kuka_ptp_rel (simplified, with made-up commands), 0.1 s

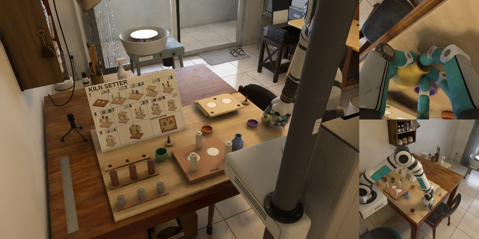R joints 37 44 110 37 21 -160, 514 -273 44, 25 8 -96, 0 100 8, 25, tips 0 -18 143, 15 -5 142, 7 16 143, -6 24 140, -37 -18 144. Torso joints 740. Base. Camera -374 554 860, 77 -29 -57, -38 -93 -4

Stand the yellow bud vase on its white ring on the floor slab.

PTP_REL {A1 -0.37, A2 -0.86, A3 0.10, A4 -2.88, A5 0.60, A6 2.64}
GRIP(21.0)
SET_thumb({thumb_x 0.0, thumb_y -0.1, thumb_z 1.0})
